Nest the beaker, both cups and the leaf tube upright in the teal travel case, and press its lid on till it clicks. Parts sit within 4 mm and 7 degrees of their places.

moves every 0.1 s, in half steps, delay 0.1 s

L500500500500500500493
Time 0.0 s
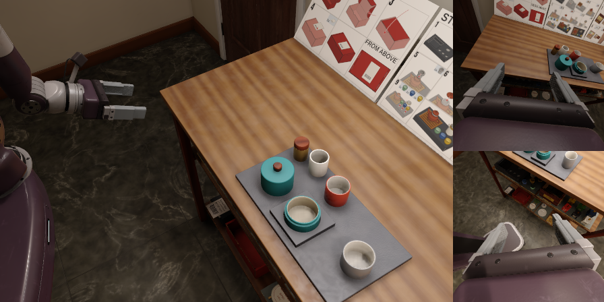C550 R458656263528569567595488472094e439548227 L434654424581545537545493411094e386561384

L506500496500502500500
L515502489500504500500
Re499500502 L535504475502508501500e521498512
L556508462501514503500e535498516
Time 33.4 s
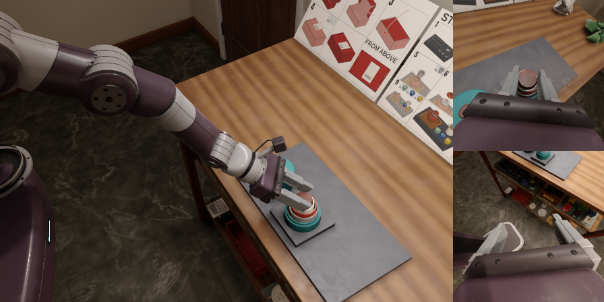C550 R459656263528569567595488472094e438548228 L530684368581556482479499402052e444595368

hold
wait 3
L497488503
L494476510
L484466530500498500500
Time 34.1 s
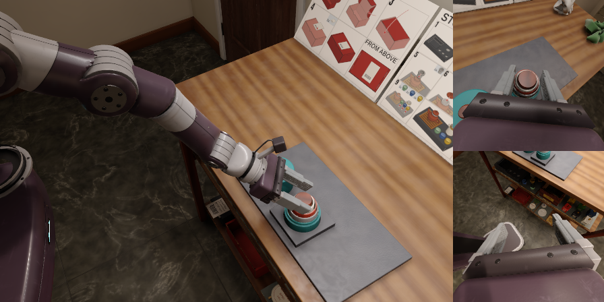C550 R459656263528569567595488472094e438548228 L530682368581556482479499402052e443593369

L473464552499494502500
L465474574499488504500
L462486586500482504500
L462494586500480504500
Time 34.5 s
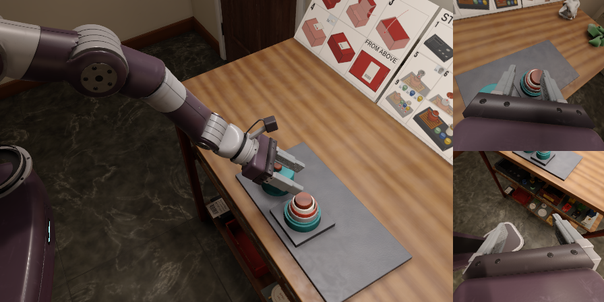C550 R459656263528569567595488472094e438548228 L524676383581558489487499401052e439587375

L467500575501482503500
L476504551501488503500
L487504529
L492504514
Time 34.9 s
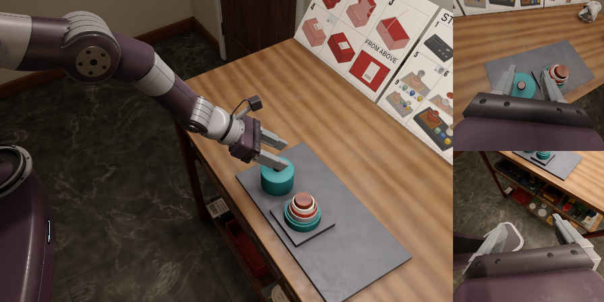C550 R459656263528569567595488472094e438548228 L519677395581559496496499400052e436586379

L495500507
hold
hold
hold
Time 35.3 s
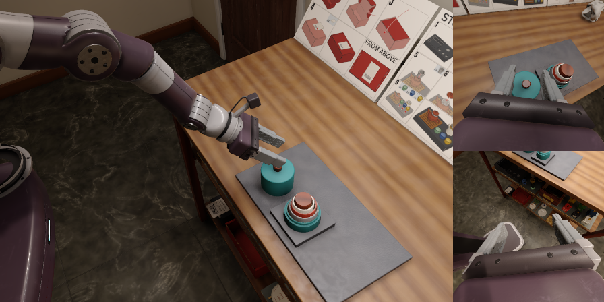C550 R459656263528569567595488472094e438548228 L518677396581559496496499400052e436586380

hold
L498500499
hold
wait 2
L498508499
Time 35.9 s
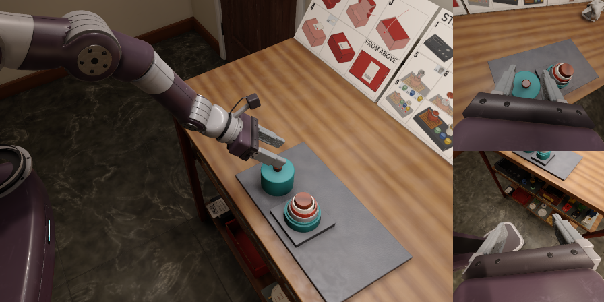C550 R459656263528569567595488472094e438548228 L518678396581559496496499400052e436586380

L496520499
Re507500494 L496534499
L498540499
L498534499
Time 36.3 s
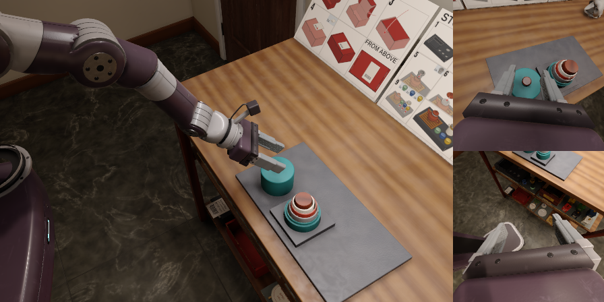C550 R459656263528569567595488472094e439548227 L518685396580559496496499400052e438592381

L496524499
L496512499
hold
L498500499
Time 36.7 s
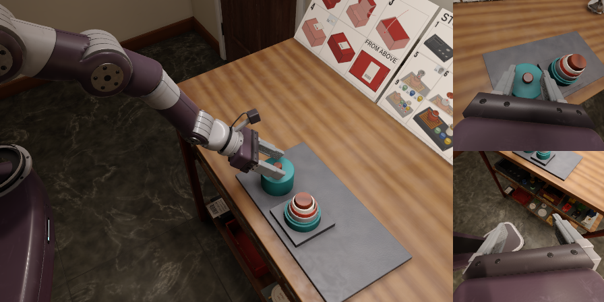C550 R459656263528569567595488472094e438548227 L518688396581559496496499400052e438596381

L498500499500500500461
hold
hold
hold
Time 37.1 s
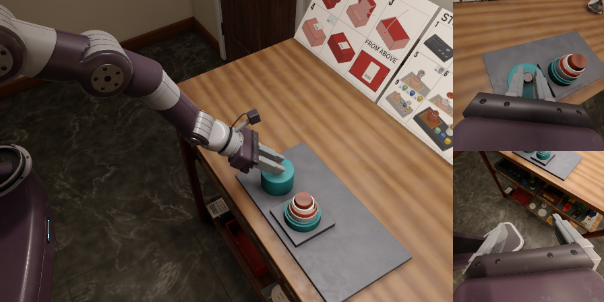C550 R459656263528569567595488472094e439548227 L518689395580559496496499400021e438596381

L497498501
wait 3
L498488499
L498474499
L500452500
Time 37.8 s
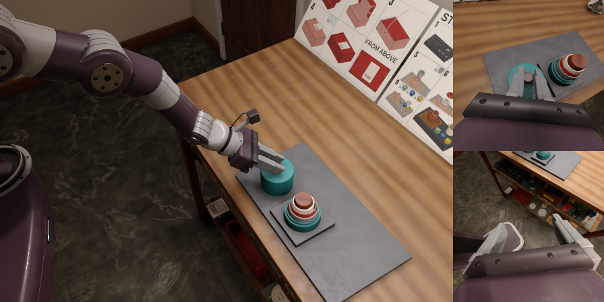C550 R459656263528569567595488472094e438548227 L518687396580559497496499400021e438594380

L500434500
L502418494
L506412485500502500500
L516424463500506500500
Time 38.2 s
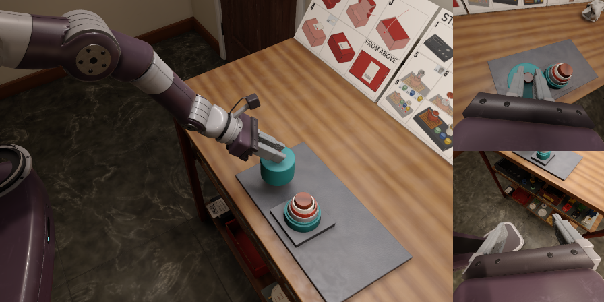C550 R459656263528569567595488472094e439548227 L519672395581559497496499400021e435580378

L527444442500512500500
L534468423500516500500
L536488418500518500500
L534496423498516499500
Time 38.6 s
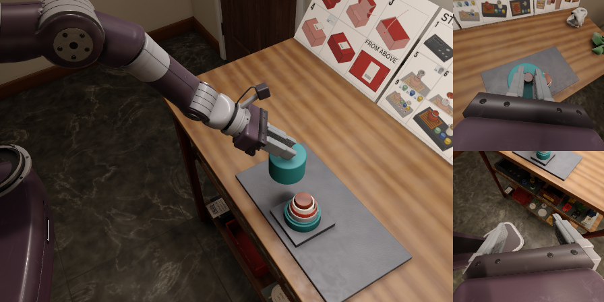C550 R459656263528569567595488472094e439548227 L526663379579560488486500401021e437575371

L528500434498514499500
L517500457498510499500
L506504479
L501502492
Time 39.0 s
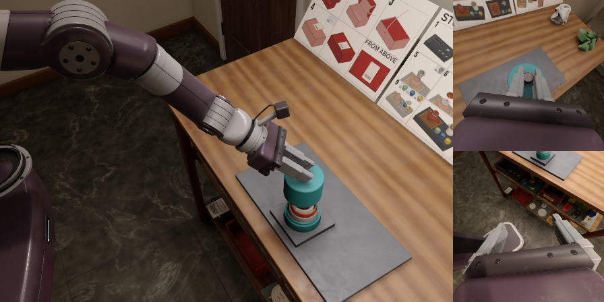C550 R459656263528569567595488472094e438548227 L530663369578560482479499402021e440576368

L499502497
L498500499
L498498499
hold
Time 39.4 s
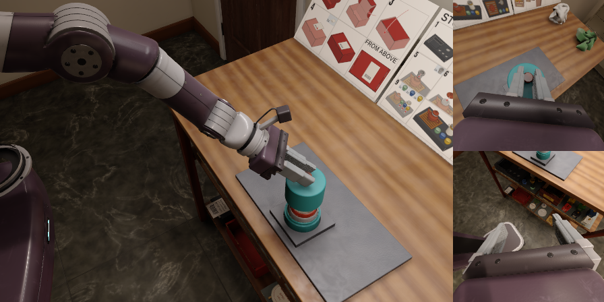C550 R459656263528569567595488472094e438548227 L530664368578560482479498402021e441577367

hold
hold
L497504501
L499512502
L500524500
